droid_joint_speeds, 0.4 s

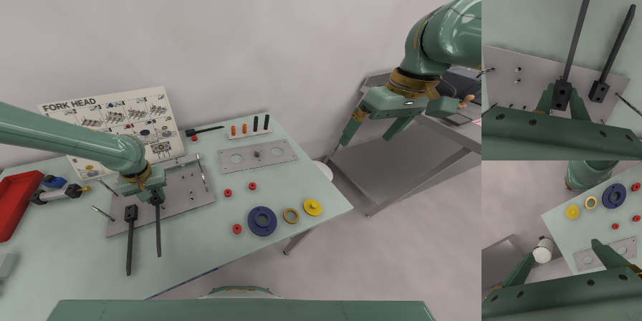R joints 120 61 -102 107 143 -117 77, 440 -314 292, 0 0 -100, -14 99 0, 110. L joints -56 137 28 119 107 -54 98, 385 277 82, -3 2 -100, -36 93 3, 30. Torso joints 372. Base. Head 0 49. Camera 133 0 556, 66 0 -75, 0 -100 0

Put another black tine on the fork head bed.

[0.00, 0.00, 0.00, 0.00, 0.00, 0.00, 0.00, 0.00, -0.13, 0.06, -0.01, -0.06, -0.11, 0.10, 0.04, 0.82, 0.000, 0.000, 0.000, 0.000, 0.00, 0.00]
